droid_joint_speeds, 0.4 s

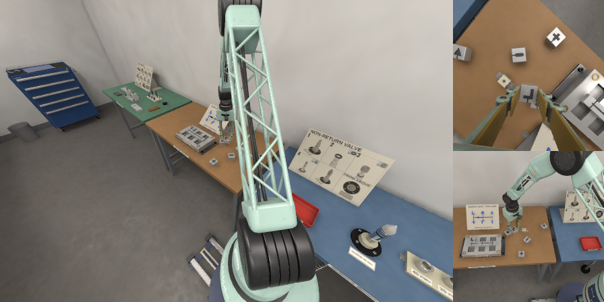R joints 41 48 98 -2 34 16, 643 -532 106, -2 -1 -100, 83 56 -2, 47. Torso joints 225. Camera 36 149 819, 49 -54 -69, -74 -67 0

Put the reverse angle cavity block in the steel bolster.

[-0.29, 0.06, -0.29, -0.01, 0.23, 0.82, 0.79, 0.000]
